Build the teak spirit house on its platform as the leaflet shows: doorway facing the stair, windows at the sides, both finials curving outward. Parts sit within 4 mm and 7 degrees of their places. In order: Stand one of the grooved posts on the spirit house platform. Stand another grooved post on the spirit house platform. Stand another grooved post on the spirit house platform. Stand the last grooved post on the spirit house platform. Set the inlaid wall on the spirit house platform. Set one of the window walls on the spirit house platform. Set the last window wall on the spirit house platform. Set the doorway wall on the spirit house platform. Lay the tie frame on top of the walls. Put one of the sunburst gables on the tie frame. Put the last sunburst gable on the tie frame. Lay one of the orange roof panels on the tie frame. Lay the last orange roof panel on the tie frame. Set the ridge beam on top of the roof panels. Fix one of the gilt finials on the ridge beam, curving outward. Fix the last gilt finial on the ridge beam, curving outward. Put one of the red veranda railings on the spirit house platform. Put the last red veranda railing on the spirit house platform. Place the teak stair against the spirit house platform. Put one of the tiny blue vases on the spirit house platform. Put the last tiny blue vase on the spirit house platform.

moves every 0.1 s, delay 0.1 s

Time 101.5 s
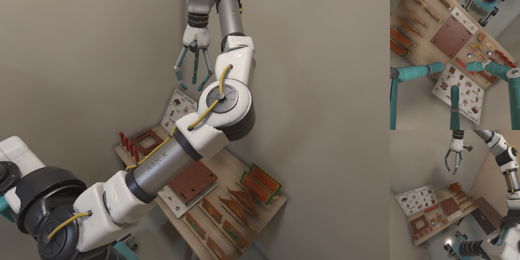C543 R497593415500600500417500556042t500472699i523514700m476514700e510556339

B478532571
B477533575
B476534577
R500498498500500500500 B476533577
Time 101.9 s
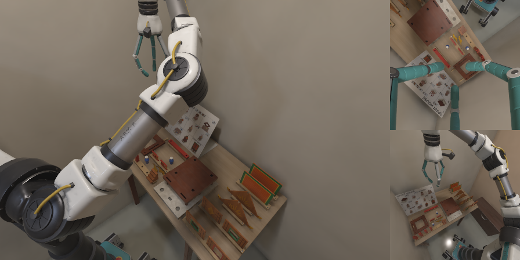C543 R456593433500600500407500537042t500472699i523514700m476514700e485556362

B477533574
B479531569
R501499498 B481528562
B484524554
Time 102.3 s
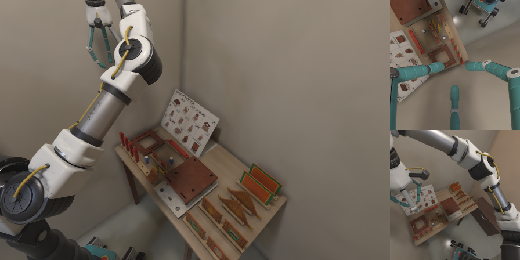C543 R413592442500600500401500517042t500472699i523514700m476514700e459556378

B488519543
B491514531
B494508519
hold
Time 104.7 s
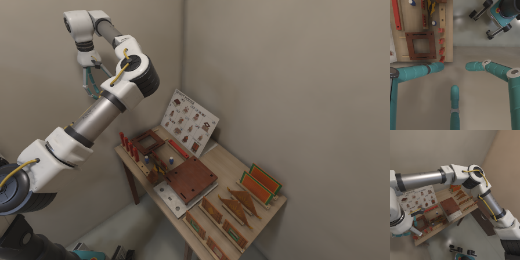C543 R404636442500600500403500474042t500472699i523514700m476514700e466572379

R520567499500487500500
R520566498500487500500
R520566498500488500500
R520566498501488500500
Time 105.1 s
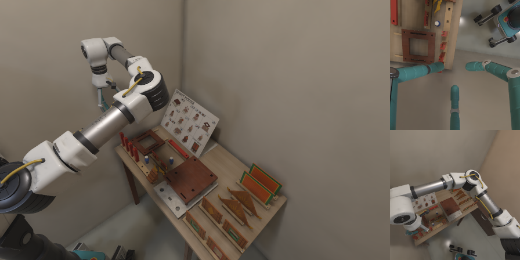C543 R411659442500600500408500460042t500472699i523514700m476514700e473583378

R520567498501488500500
R520567498501488500500
R520566498500488500500
R519566499500488500500
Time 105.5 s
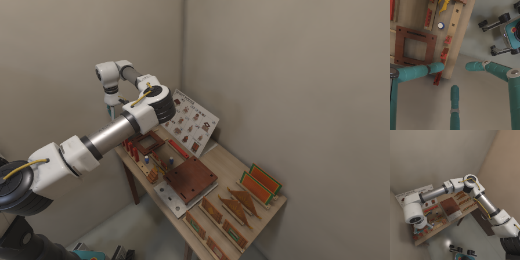C543 R418681442500600500415500448042t500472699i523514700m476514700e477594377

R519566499500488500500
R519566498501488500500
R519564498501489500500e505527497
R514554498501492500500
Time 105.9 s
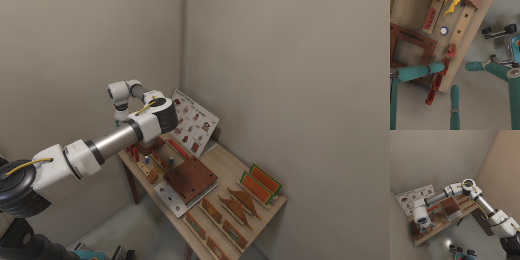C543 R426706441500600500424500435042t500472699i523514700m476514700e479604376

R509542499501494500500
R504525499
hold
hold
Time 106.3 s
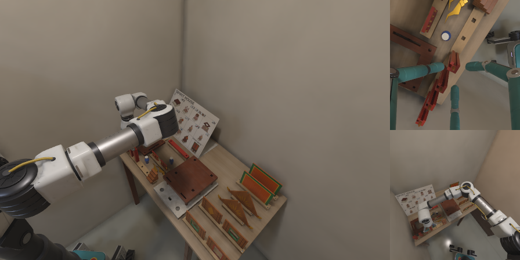C543 R428715441500600500426500432042t500472699i523514700m476514700e479609376

hold
hold
R498506500
R498513501
R498519500
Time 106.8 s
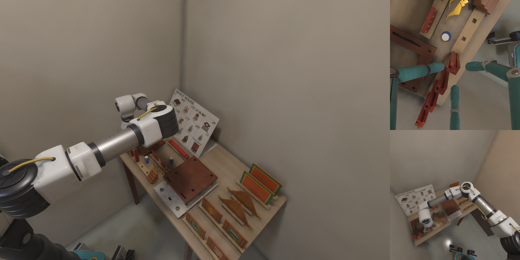C543 R428716441500600500426500432042t500472699i523514700m476514700e478610377

R499521500
R499521499
R499518499
R499512498
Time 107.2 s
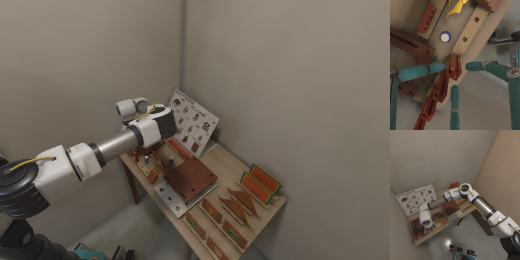C543 R428724442500600500426500432042t500472699i523514700m476514700e477613378

hold
hold
R499499499
hold
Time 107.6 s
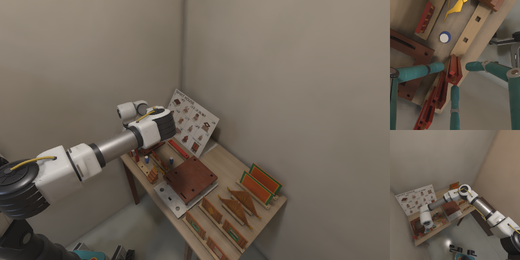C543 R428726442500600500426500432042t500472699i523513700m476514700e477614378

hold
Rt500505500i496497500m505498500
hold
Rt500505500i496497500m504498500
Rt500505500i495498500m504497500
Rt500505500i495498500m504497500
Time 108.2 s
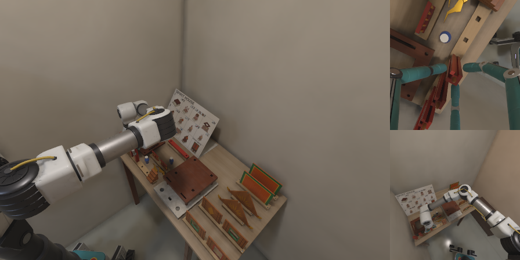C543 R428726442500600500426500432030t500479699i518510700m481511700e477614378

Rt500505500i495498500m504497500
Rt500505500i496497500m504498500
Rt500505500i496497500m505498500
Rt500501500i499499500m501500500
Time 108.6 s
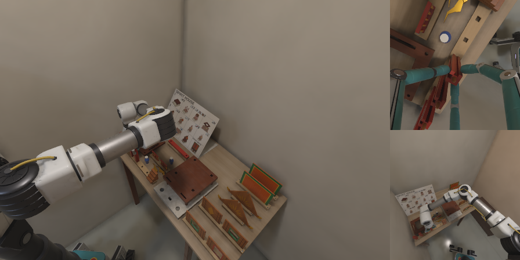C543 R428726442500600500426500432021t500484700i515508700m484509700e477614378

Rt500504498i493497497m507496497
Rt500507497i488494495m512493495
Rt500509497i486493495m513492495
R499495499i487494495m513493495
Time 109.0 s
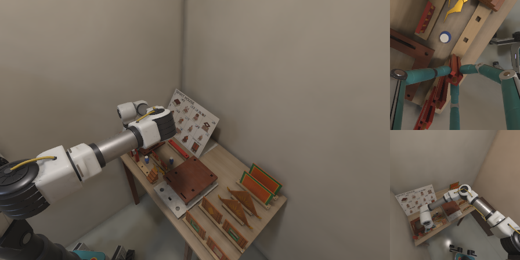C543 R428726442500600500426500432018t500486699i514507699m485508699e477614378

R499488500
R500479500m513494496
R501472499t500507498
R508465495
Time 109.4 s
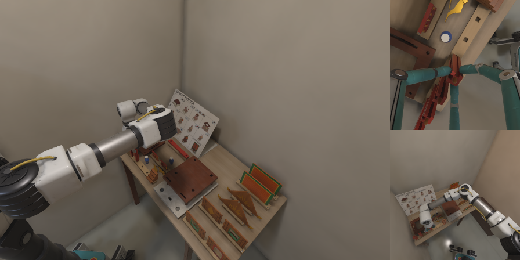C543 R428721442500600501426500432018t500486699i513507699m485507699e478612377

R519459490e520480481
R534457483499501500500i487495496m514495496
R546462477
R555470473
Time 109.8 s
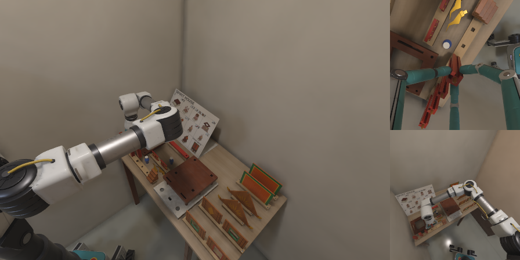C543 R437708437500600500426500433018t500486699i513508699m485508700e486605368

R560478471
R562484470
R563487470499501500500
R563489470
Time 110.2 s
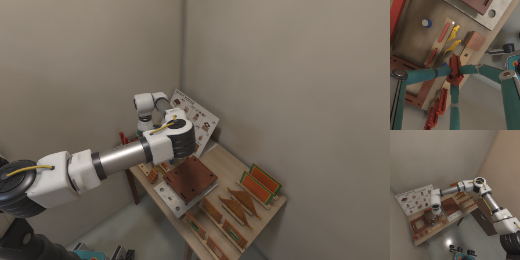C543 R458702427499600500426499433018t500486699i513508699m485508700e496605350

R563489470
R563490470500501500500
R562491470
R555495473t500506498i486495495m514495495
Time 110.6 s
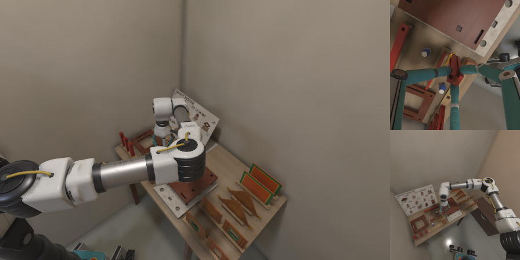C543 R481699415499600500425499434018t500486699i513508699m485508700e502606333

R542501479499500500500
R526504487
hold
R503501497
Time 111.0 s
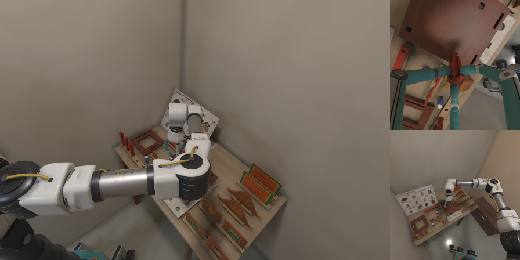C543 R490700411498600499425498434018t500487698i513508699m485508700e503608325

R500499498
hold
hold
R499504498500498501500
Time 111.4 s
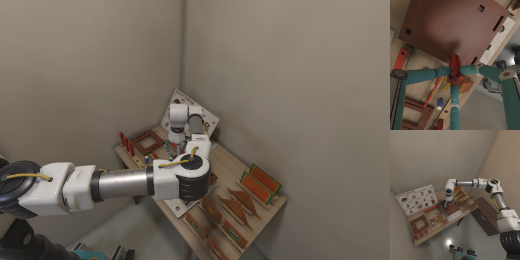C543 R491700411498600499425498434018t500487698i513508699m485508700e503608325

R498509498500496502500
R498509497500496502500m515496494
R499505498
hold
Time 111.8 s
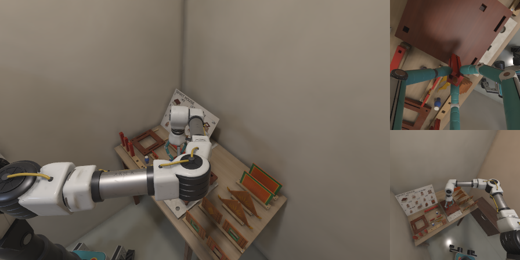C543 R490703410496600499427496431018t500487698i514508699m486508699e503608325

hold
hold
R498499499500500499500
R497500500500501497500
R497502500499501497500
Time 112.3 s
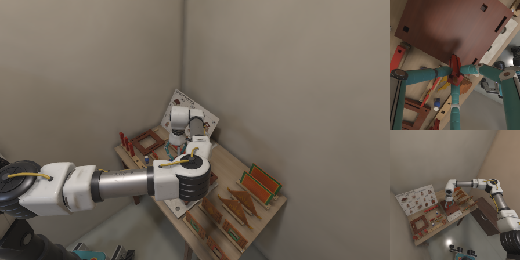C543 R490704410497600499427497431018t500487698i514508699m486509699e503608326

R497503500t500505499i486496495m514495496
R498504499
R499505499
R499505499
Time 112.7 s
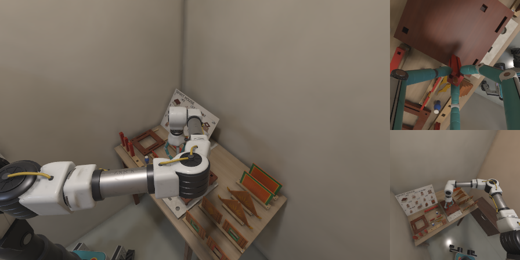C543 R490705411499600498427498432018t500487699i513509699m485509699e503608327

R499505499
R498505499
R499505499
R499503499
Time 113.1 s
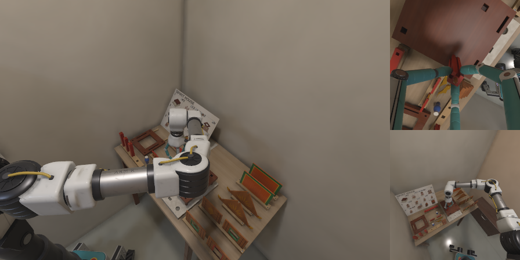C543 R490708411499600498427498432018t500487699i513509699m485509699e503609328

R499501499
hold
hold
R499498499
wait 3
Rt500503499i485496495m515496495
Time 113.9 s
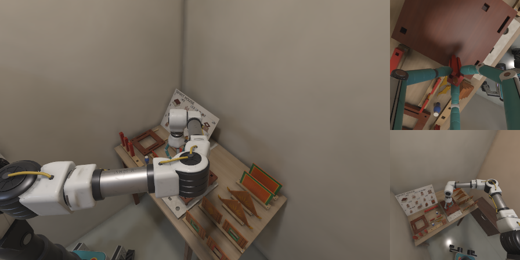C543 R490708411499600498427498432018t500487699i513509699m485509699e503609328

hold
R498499498t500502500i493498498m508498498
Rt500501500i500499500m500499500
Rt500499500i501500500m499500500
Rt500498500i501501500m499501500
Rt500497500i501501500m498502500
Rt500497500i502502500m498502500
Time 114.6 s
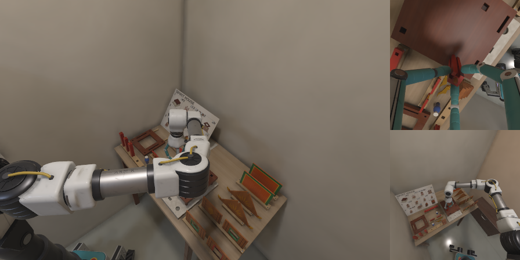C543 R490708411499600498427498432023t500484699i515510700m483510700e503609328

Rt500492500i506503500m494503500
Ri505502500m496502500
Rm498501500
Rt500498500
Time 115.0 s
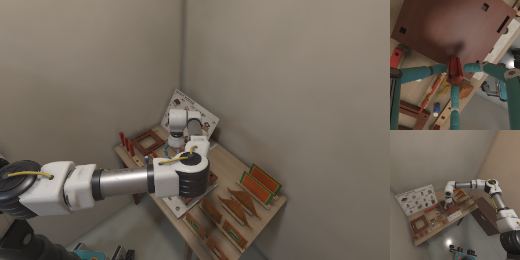C543 R490708411499600498427498432035t500477699i521512700m479512700e503609328

R499493499
R499484499
R499476500
R498473500
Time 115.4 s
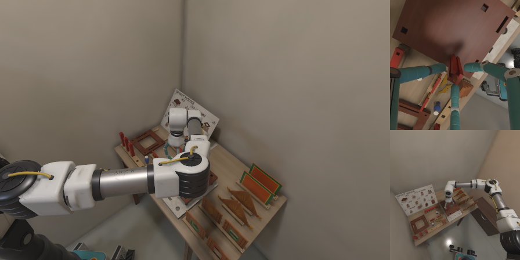C543 R490704411499600498427498432036t500476699i521512700m479512700e503608327

R498478499
R499486499
hold
hold
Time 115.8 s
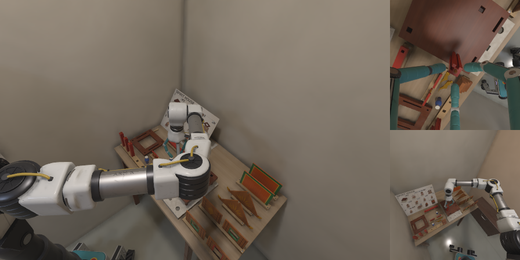C543 R490699411499600498427498432036t500476699i521512700m479512700e503608326

hold
hold
R490491501500502500500t500497500i503502500m497502500
R479485504
R463485512501503500500
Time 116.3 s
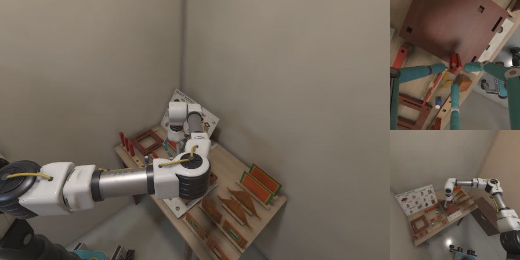C543 R488697412499600498426498433040t500473699i523513700m477513700e503607327

R451492519
R443501525
R440507528e484497546
R440511529e482497549
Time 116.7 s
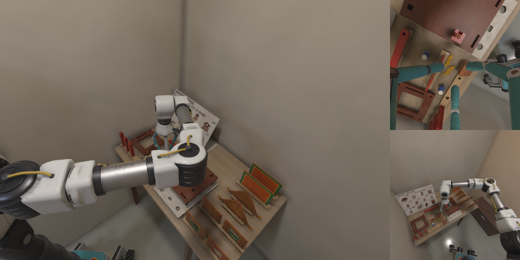C543 R472696420499600498425498434042t500473699i524514700m476514700e500606338

R441513530501500499500
R442514530
R442515529
R442515529501499500500
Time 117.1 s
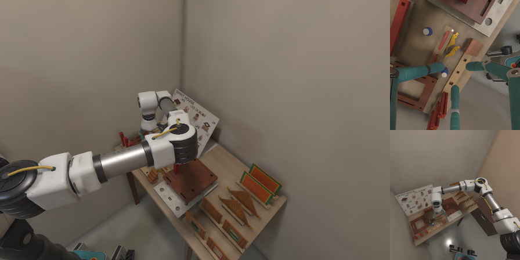C543 R453701431500600499425499434042t500473699i524514700m476514700e493606356

R442515530
R442516530e467507544
R442516530e463507544
R443517529501499500500
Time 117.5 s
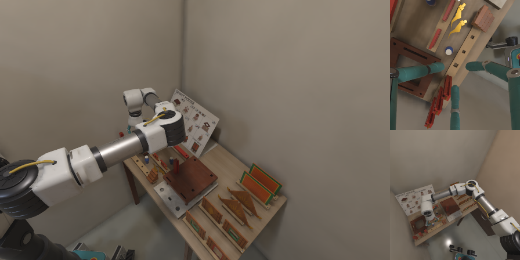C543 R432708444500600499425499434042t500473699i524514700m476514700e482608373

R446517527
R457518521
R471518514
R485513506
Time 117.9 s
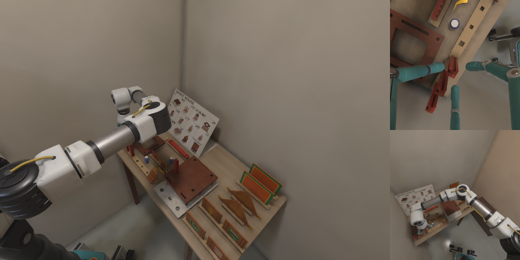C543 R419714451500600499426500433042t500473699i524514700m476514700e470612384

hold
hold
R499499499501500500500
R499499499
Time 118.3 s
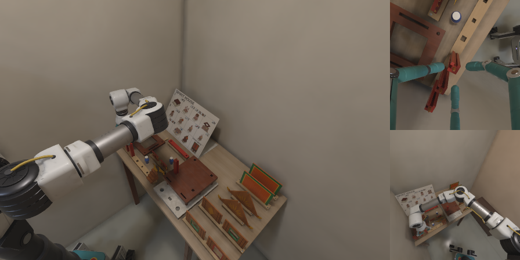C543 R418715452500600500426500433042t500473699i524514700m476514700e469613385

hold
R499502499
R499509499
R499516499
R499520499
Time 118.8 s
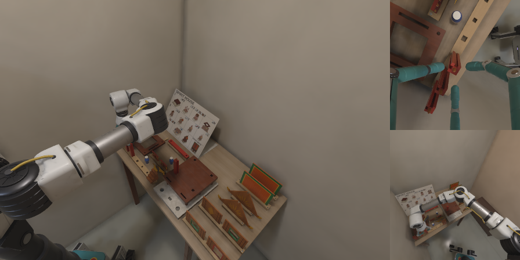C543 R418718452500600500426500433042t500473699i524514700m476514700e469614385

R499521499
R499520499
R499515499
hold
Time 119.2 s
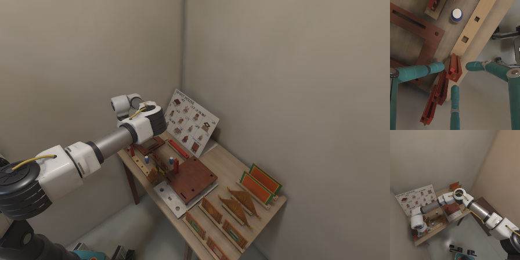C543 R418726452500600500426500433042t500473699i524514700m476514700e467618386

hold
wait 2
Rt500504501i495497500m504497500
hold
Rt500505500i495497500m504497500
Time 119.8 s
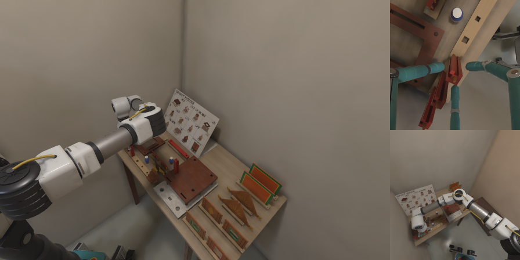C543 R418726452500600500426500433038t500475700i521513700m478513700e467618386

Rt500506500i495497500m505498500
Rt500506500i495497500m505498500
Rt500505500i495497500m505498500
Rt500506500i495497500m504497500
